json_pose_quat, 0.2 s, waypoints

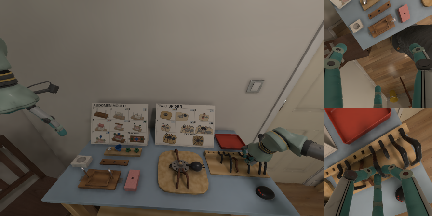R 503 -471 87, 31 -5 -95, -84 -47 -26, 12, tips 0 -13 146, 16 9 147, -9 5 146. L 368 399 396, 0 0 -100, 0 -100 0, 142, tips 0 82 147, 71 -41 147, -71 -41 147. Base. Camera 115 1 629, 87 1 -50, 1 -100 0
{"right": {"position": [0.503, -0.471, 0.087], "rotation": [0.061, -0.845, 0.509, -0.149], "gripper": 0.012, "thumb": [0.000, -0.013, 0.146], "index": [0.016, 0.009, 0.147], "middle": [-0.009, 0.005, 0.146]}, "left": {"position": [0.368, 0.399, 0.396], "rotation": [0.001, -1.000, 0.000, 0.001], "gripper": 0.142, "thumb": [0.000, 0.082, 0.147], "index": [0.071, -0.041, 0.147], "middle": [-0.071, -0.041, 0.147]}, "base": [0.000, 0.000, 0.000]}

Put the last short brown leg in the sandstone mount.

{"right": {"position": [0.503, -0.470, 0.084], "gripper": 0.033, "thumb": [0.000, -0.025, 0.147], "index": [0.021, 0.013, 0.146], "middle": [-0.022, 0.013, 0.147]}, "base": [0.001, 0.001, 0.000]}
